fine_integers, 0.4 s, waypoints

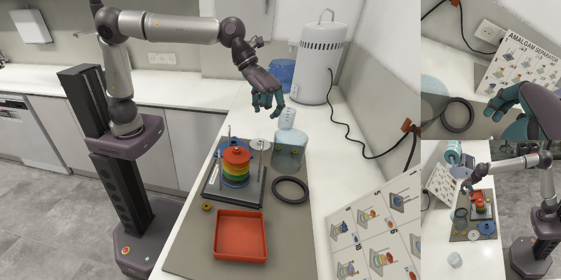R 646 -46 272, 3 -1 -100, 91 -41 3, 38, tips 15 21 124, 24 74 125, 6 75 125, -10 40 66, -21 39 59. Base. Camera 689 -626 567, -29 76 -57, 94 33 -5
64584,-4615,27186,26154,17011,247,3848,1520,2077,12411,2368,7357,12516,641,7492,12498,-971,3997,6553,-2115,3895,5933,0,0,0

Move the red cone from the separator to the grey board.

57752,-10315,22683,25825,17489,257,3869,1451,1989,12456,2339,7357,12589,638,7418,12543,-968,4015,6594,-2128,3923,5961,16,-4,1
